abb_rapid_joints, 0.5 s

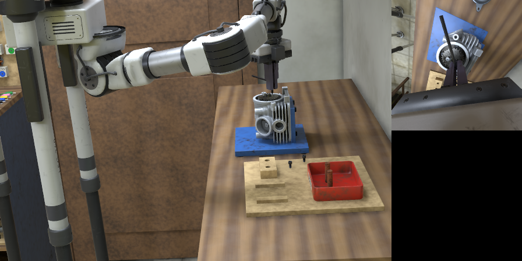R joints 31 100 -80 109 103 -96 -46, 661 190 173, 0 0 -100, 82 58 0, 4. Torso joints 651. Base. Camera 628 -1573 657, -10 94 -32, 99 8 -8
MoveAbsJ [31.4,100.1,-80.1,109.0,102.9,-96.0,-46.0], vmax, fine, tool0;
g_MoveTo 4.2;
Set_torso [651.4];
Set_base [0.0,0.0,0.0];

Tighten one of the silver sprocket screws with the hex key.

MoveAbsJ [31.2,98.3,-79.9,109.3,101.4,-96.7,-62.7], vmax, fine, tool0;
g_MoveTo 0.0;
